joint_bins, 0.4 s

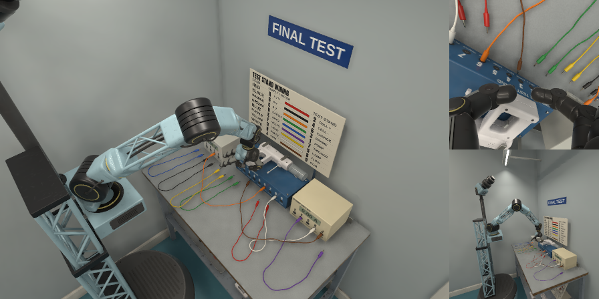R joints 48 53 44 105 -44 39 -102, 710 -143 165, 6 12 -99, -52 85 7, 20, tips 0 -23 158, 30 123 159, 0 20 160, -30 124 157. Torso joints 628. Camera -34 -911 1326, 45 56 -69, 76 -65 -4

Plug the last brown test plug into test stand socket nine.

124 133 122 128 124 122 131 33 128 128 128 128 128 128 128 128 128 128 128 128 128
